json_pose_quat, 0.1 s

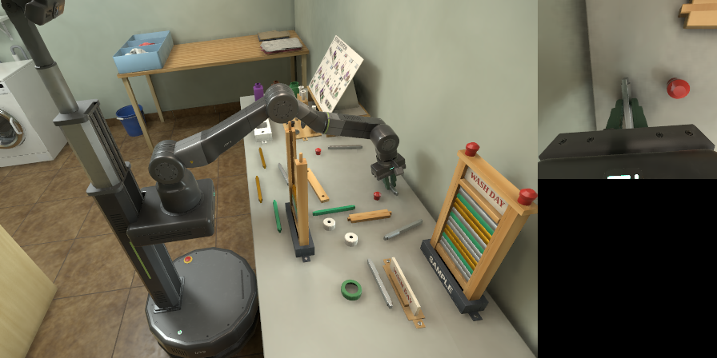R 853 -54 19, 25 4 -97, -96 -14 -25, 14. Base. Camera 361 -923 814, 3 79 -62, 99 -11 -9
{"arm": {"position": [0.853, -0.054, 0.019], "rotation": [0.098, -0.752, 0.647, -0.083], "gripper": 0.014}, "base": [0.000, 0.000, 0.000]}

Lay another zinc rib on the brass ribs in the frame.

{"arm": {"position": [0.853, -0.054, 0.031], "rotation": [0.098, -0.752, 0.647, -0.084], "gripper": 0.000}}
